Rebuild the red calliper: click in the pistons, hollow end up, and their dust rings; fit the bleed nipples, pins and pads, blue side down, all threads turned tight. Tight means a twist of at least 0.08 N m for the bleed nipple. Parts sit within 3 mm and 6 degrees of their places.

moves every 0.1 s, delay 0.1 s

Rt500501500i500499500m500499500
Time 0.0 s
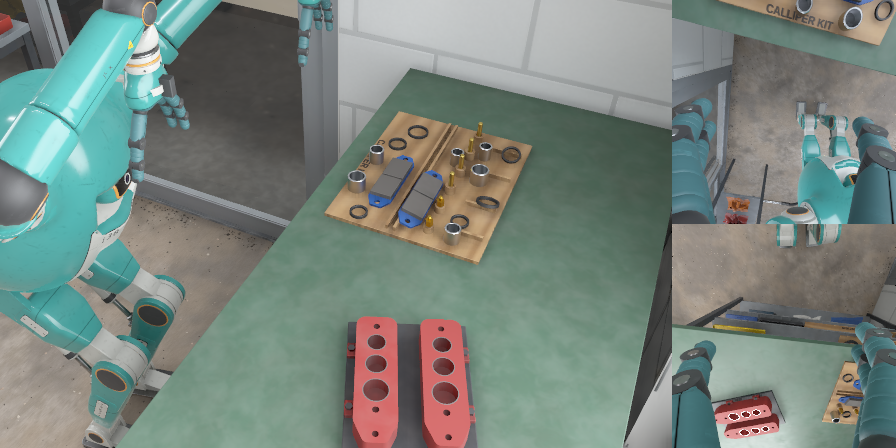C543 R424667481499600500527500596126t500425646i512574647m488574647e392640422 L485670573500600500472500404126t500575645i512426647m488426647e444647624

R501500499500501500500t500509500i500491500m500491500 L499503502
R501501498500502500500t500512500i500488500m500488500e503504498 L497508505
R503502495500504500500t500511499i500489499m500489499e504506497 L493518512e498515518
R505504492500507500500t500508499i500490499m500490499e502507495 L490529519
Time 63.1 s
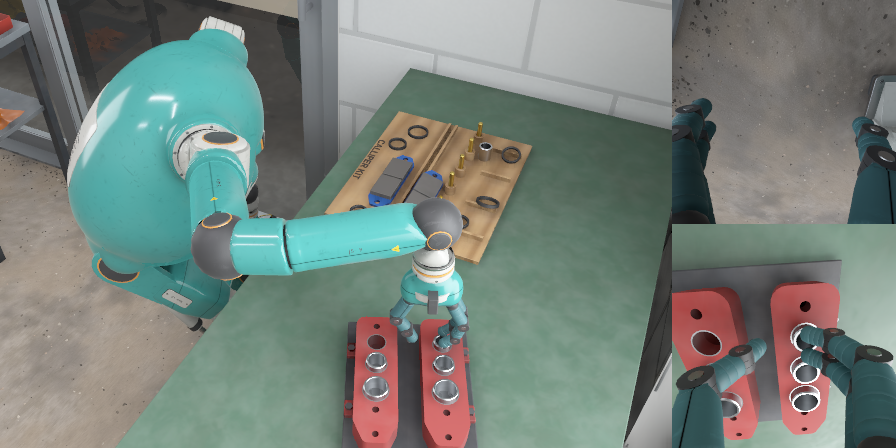C543 R531717424504600499600496493031t500474646i512523645m488523645e457673428 L432894650501600500506500400126t500575645i512426647m488426647e409765666

R499500500t500492500i500514504m500512504
R501488503i500515503m500514503
R507483514500497502500i500513502m500512502
R509484529500494501500t500499500i500501499m500501499
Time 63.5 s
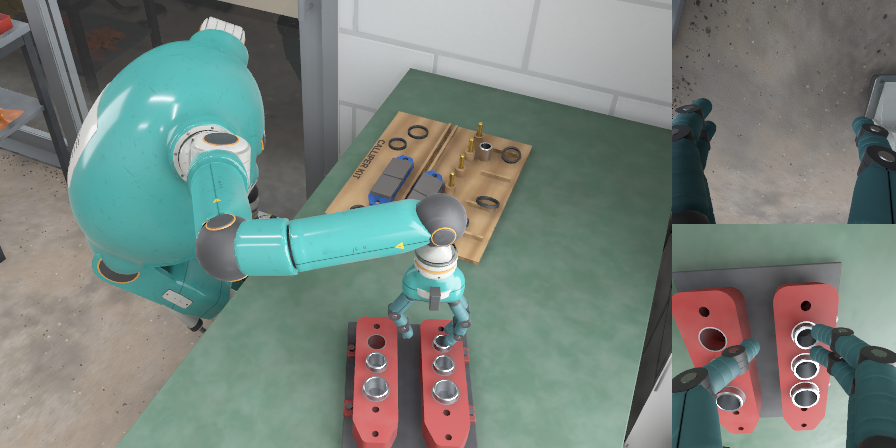C543 R531713425501600500600499494050t500467646i512535648m488535649e458673428 L432893650501600500506500400126t500575645i512426647m488426647e409765666

R514490545500492501500i500496498m500497498
R519493557500490501500i500495498m500496498
R521495563500488500500
R521495564500488500500
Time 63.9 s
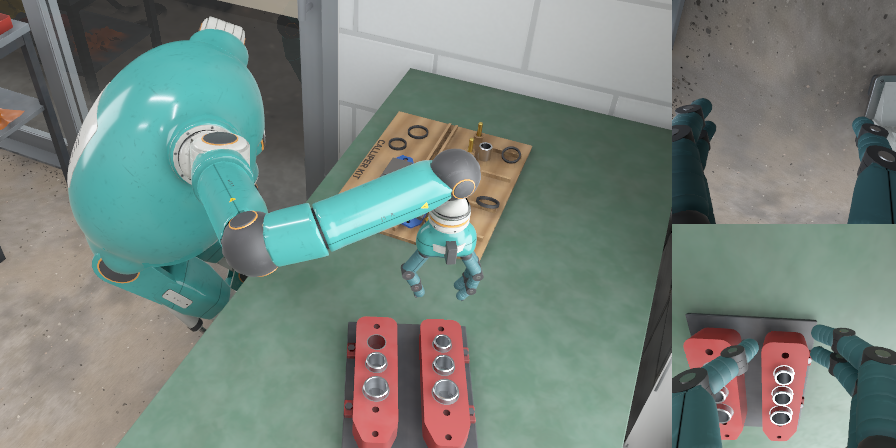C543 R537710442500600500600500505049t500467646i512533647m488533647e467673430 L432893650501600500506500400126t500575645i512426647m488426647e409765666

R521496563501488500500e539498518
R521497564501488500500e538497521
R521497564500488500500e540499525
R521499564500488500500e542499530
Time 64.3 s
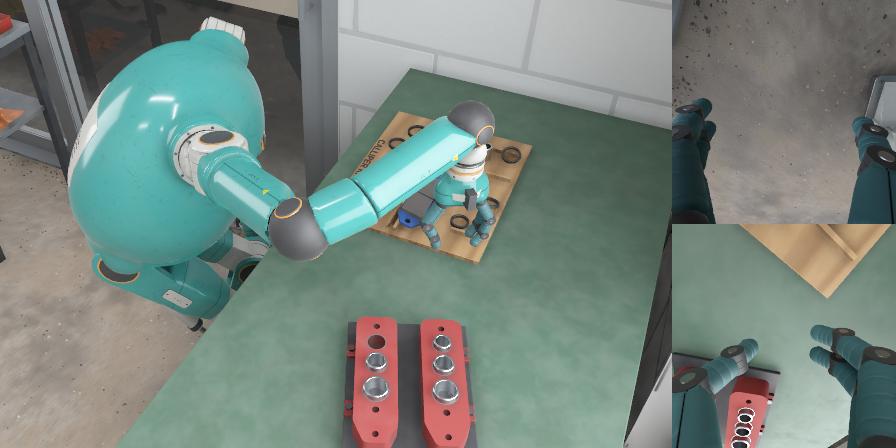C543 R547708472500600500597500526048t500467646i512533647m488532647e483673437 L432893650501600500506500400126t500575645i512426647m488426647e409765666

R521499563500488500500e539498533
R520500563500488500500
R520501563500488500500
R521502564501488500500
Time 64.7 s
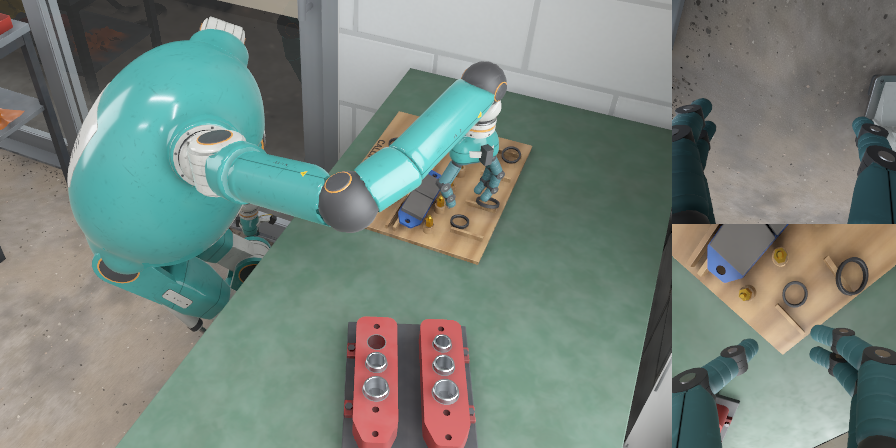C543 R557708499500600500590501543048t500467646i512533647m488532647e501672452 L432893650501600500506500400126t500575645i512426647m488426647e409765666

R521503564501488499500
R521503563500488499500e527497553
R521504563500488499500e522495556
R520504563500489499500
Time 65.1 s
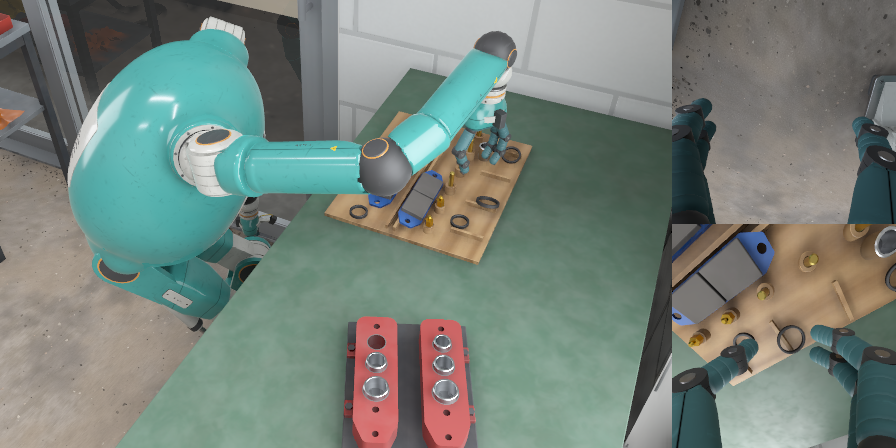C543 R566709527500600500581500558048t500467646i512533647m488532647e515672473 L432893650501600500506500400126t500575645i512426647m488426647e409765666

R519505561500489500500
R518506556500489500500
R514509542500492499500
R509512527500495499500
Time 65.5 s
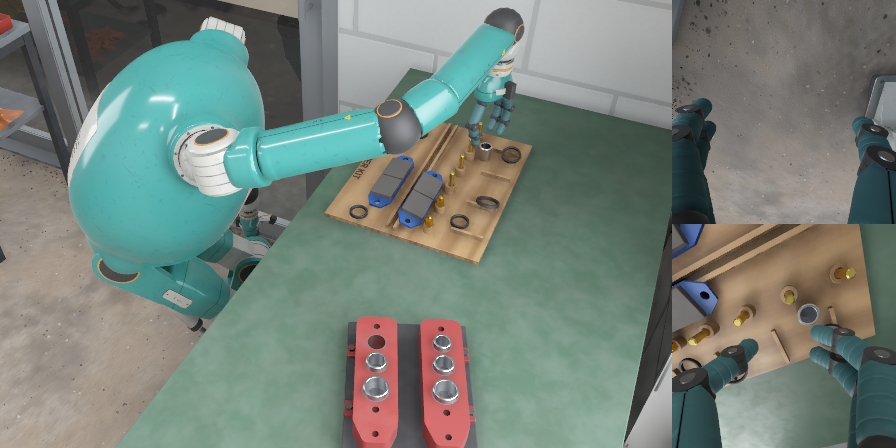C543 R574711552499600500571501571048t500467646i512533647m488532647e522672501 L432893650501600500506500400126t500575645i512426647m488426647e409765666

R505509512
hold
hold
hold
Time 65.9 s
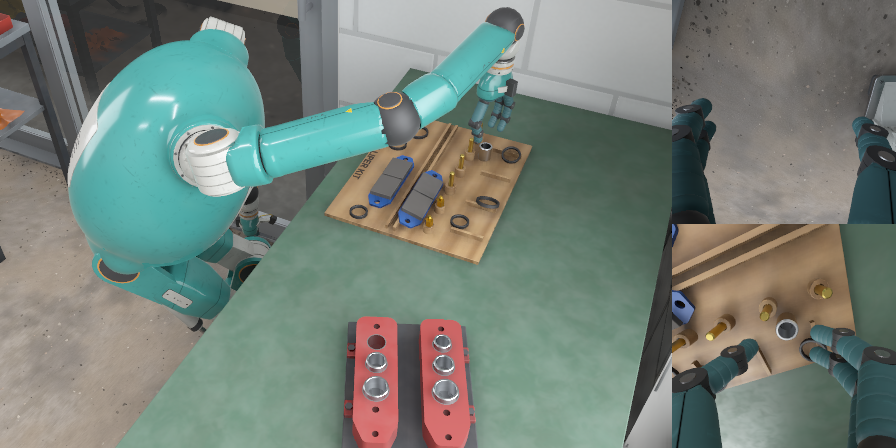C543 R576714557500600500569500573048t500467646i512533647m488532647e522674509 L432893650501600500506500400126t500575645i512426647m488426647e409765666

hold
R500510501t500505500i500496500m500496500
R501520502i500495500m500495500
R501523501t500505500i500495500m500495500
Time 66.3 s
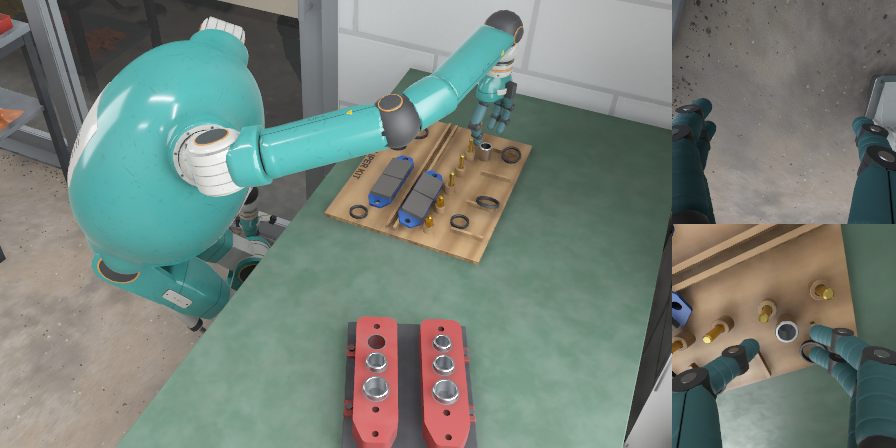C543 R576717557500600500569500572044t500469646i512531647m488531647e522675509 L432893650501600500506500400126t500575645i512426647m488426647e409765666

R501520500t500506500i500495500m500495500
R500514500500499499500t500506500i500495500m500495500
R500509500t500506500i500495500m500495500
Rt500506500i500495500m500495500
